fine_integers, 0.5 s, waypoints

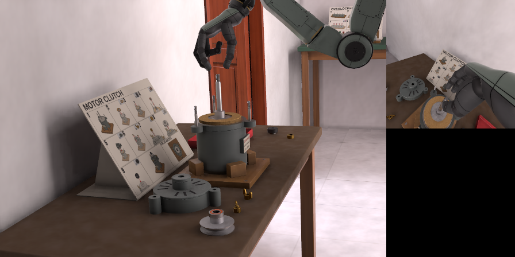R 478 323 331, -17 24 -96, 83 56 -1, 33, tips 19 30 148, 31 82 150, 8 82 150, -13 49 79. Camera -480 1599 539, 62 -75 -24, -78 -63 -7
47763,32318,33069,-13427,-25356,-1866,3297,1906,2993,14835,3120,8171,14987,806,8228,14967,-1339,4878,7892

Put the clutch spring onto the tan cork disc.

55270,22460,25225,-13920,-26568,-913,3760,1993,2687,14837,3045,8556,14991,809,8545,14970,-1345,4901,7926
